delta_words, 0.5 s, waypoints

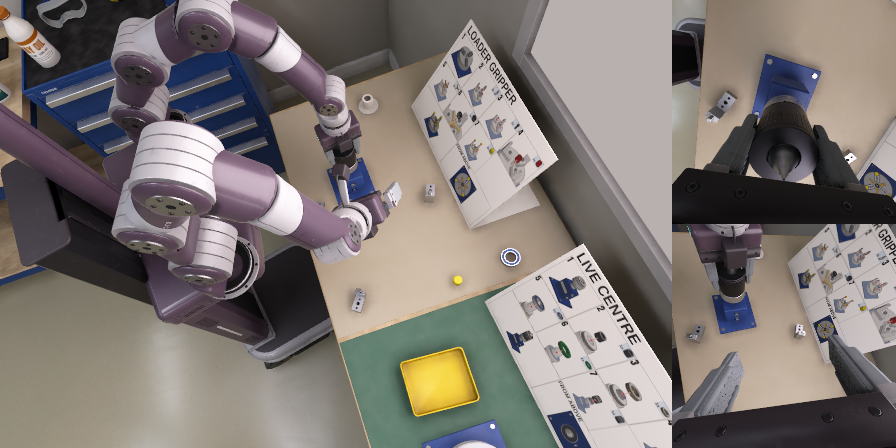R -46 784 368, 22 73 64, 91 -39 12, 94. L -122 921 563, 0 100 0, 92 0 40, 58. Base. Camera 1085, -14 92 37, 99 15 0

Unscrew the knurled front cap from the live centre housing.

R right 1 tipaway 0 L right 1 tipaway 1 ccw 64 close 10
